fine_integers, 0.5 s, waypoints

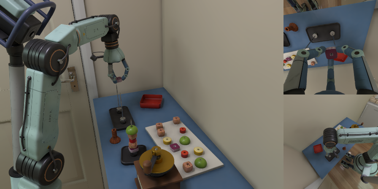R 382 203 200, 7 1 -100, 80 60 6, 31, tips 0 -24 146, 21 12 146, -20 12 146. Base. Camera -15 -738 605, 43 79 -44, 86 -51 -5
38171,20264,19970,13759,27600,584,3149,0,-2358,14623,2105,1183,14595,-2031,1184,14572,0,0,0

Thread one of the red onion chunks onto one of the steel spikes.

37205,22069,20121,13970,28140,44,1691,0,-1971,14484,1585,876,14385,-1563,866,14378,7,-39,-2
